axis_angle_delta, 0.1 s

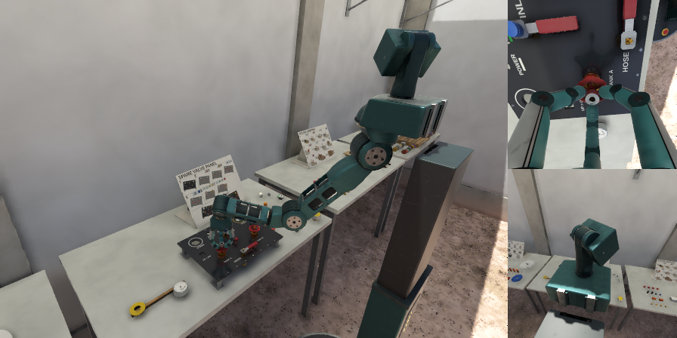R 494 280 129, -1 0 -100, -83 56 1, 25, tips 0 -21 152, 18 10 153, -18 10 152. Base. Camera -239 830 899, 65 -64 -42, -69 -72 4

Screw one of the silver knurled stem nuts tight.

position: 0.0 -0.1 0.0; rotation: 0.00 -0.02 1.00 28.5; gripper: 2.5; thumb: 0.0 0.0 0.0; index: 0.0 0.0 0.0; middle: 0.0 0.0 0.0
base: 0.0 0.0 0.0
